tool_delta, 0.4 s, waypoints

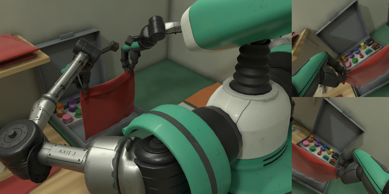R -61 538 974, -8 100 0, -69 -5 72, 0, tips 18 43 122, 23 57 125, 4 53 124, -10 43 56, -22 42 51. L -215 540 842, 1 100 7, 64 5 -77, 0, tips 16 -35 125, 25 -49 125, 7 -51 126, -10 -43 56, -22 -42 51. Base. Camera 789, 0 56 83, 100 0 0

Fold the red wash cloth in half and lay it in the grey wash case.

R500500500t501525487i497483493m501488493r500500500l500500500 L500500500t504463482i493517492m497518489r500500500l500500500
